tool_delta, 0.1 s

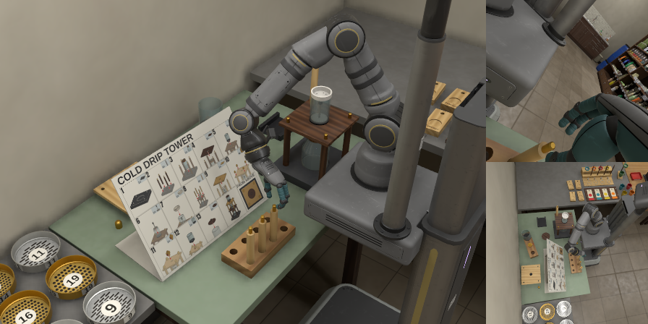R 74 1060 1149, 3 100 -4, 58 -5 -81, 34, tips 12 16 104, 20 62 106, 5 62 105. Base. Camera 1237, 0 63 77, 100 1 0

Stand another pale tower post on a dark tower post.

R499499514500500500501t500500500i500500500m499500500 B500500500
